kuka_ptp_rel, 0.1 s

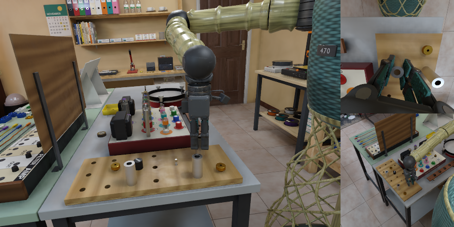R joints 91 35 72 126 -99 -76 108, 532 -27 71, 0 -1 -100, 27 96 -1, 24. Torso joints 679. Base. Camera 658 527 361, -7 -94 -33, -99 10 -6

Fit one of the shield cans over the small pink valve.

PTP_REL {A1 1.21, A2 1.26, A3 1.12, A4 0.44, A5 1.85, A6 -0.95, A7 -1.21}
GRIP(13.9)
SET_torso({t1 -3.0})
